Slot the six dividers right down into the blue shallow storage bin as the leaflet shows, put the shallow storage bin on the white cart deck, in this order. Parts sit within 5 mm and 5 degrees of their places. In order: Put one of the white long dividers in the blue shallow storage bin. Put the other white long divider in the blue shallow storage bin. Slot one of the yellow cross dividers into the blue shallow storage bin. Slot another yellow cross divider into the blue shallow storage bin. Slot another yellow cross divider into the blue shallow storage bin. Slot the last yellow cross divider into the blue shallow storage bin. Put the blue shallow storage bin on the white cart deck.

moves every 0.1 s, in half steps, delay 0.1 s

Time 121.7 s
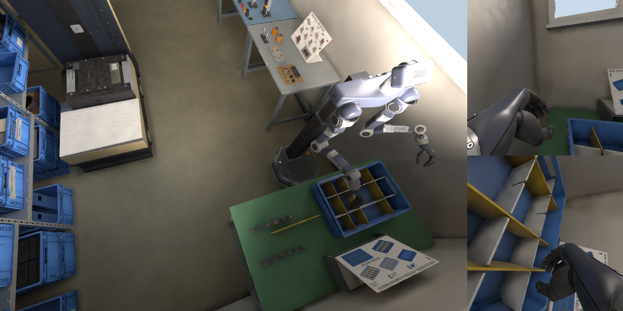C567 R728835309476576439597512477024t515527625i521567625m504567625r487567621l473569609e681813409 L849796371481569431432541560025t515473624i521433625m504433625r488433622l472430609e781813446

R402500463498526501500
R402502463499526503500
R402500463497526503500
R402500463496526501500
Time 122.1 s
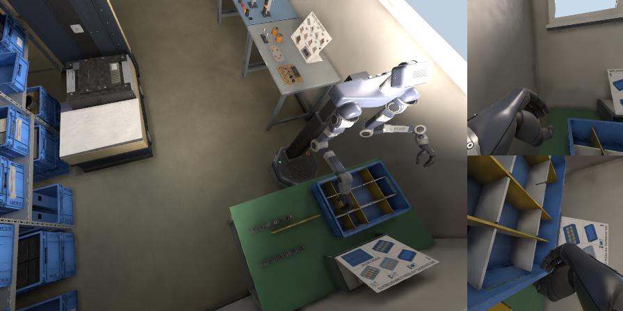C567 R706835301464575444590513459024t515527625i521567625m504567625r487567621l473569609e681813409 L849796371481569431432541560025t515473624i521433625m504433625r488433622l472430609e781813446

R402500463496526501500
R402500463496526501500
R402500463496526501500
R402500463497526503500
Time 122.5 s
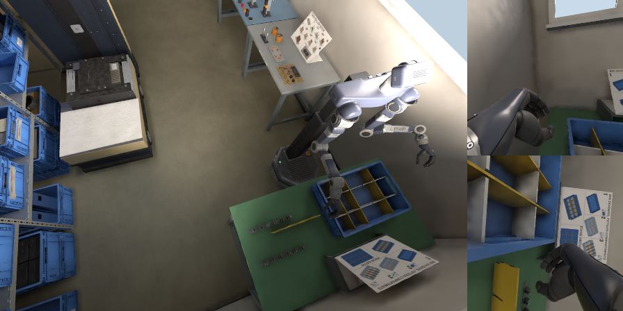C567 R684836292453573451580512441024t515527625i521567625m504567625r487567621l473569609e681812404 L849796371481569431432541560025t515473624i521433625m504433625r488433622l472430609e781813446

R402500463497526503500
R402498463496526501500
R402498463498526501500
R402500463498526501500
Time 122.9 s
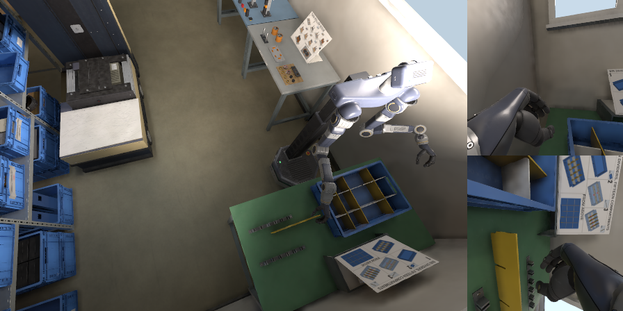C567 R662836284443571460566512426024t515527625i521567625m504567625r487567621l473569609e680811396 L849796371481569431432541560025t515473624i521433625m504433625r488433622l472430609e781813446

R409500465496524501500
R419498469496520501500
R437498477497516503500
R456498485499512503500
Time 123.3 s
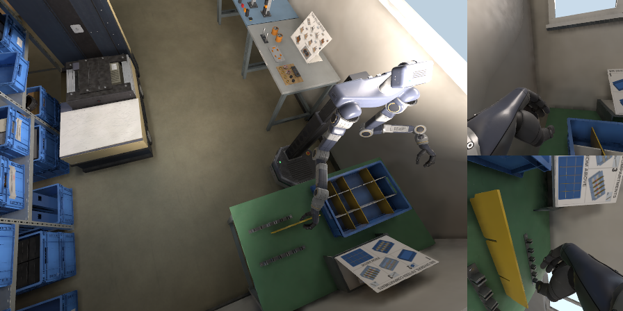C567 R641836276436571470552511415024t515527625i521567625m504567625r487567621l473569609e677807386 L849796371481569431432542560025t515473624i521433625m504433625r488433622l472430609e781813446

R478498493498506501500
hold
hold
hold
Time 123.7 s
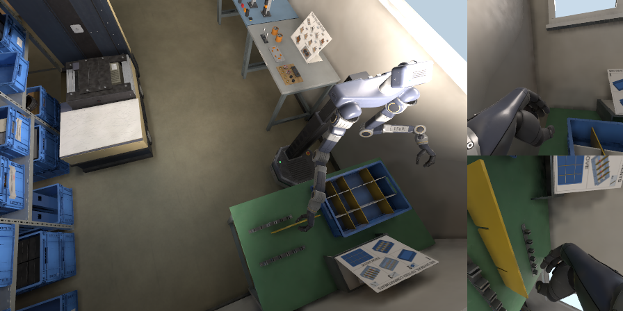C567 R635836274434570473547511412024t515527625i521567625m504567625r487567621l473569609e676806382 L849796371481569431432542560025t515473624i521433625m504433625r488433622l472430609e781813446

hold
hold
R503498501
hold
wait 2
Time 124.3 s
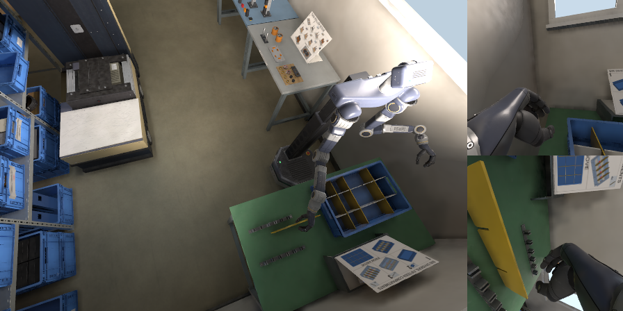C567 R636836274434570473547511412024t515527625i521567625m504567625r487567621l473569609e676806383 L849796371481569431432541560025t515473624i521433625m504433625r488433622l472430609e781813446

R500516504
R500536504
R500552506
R500560504
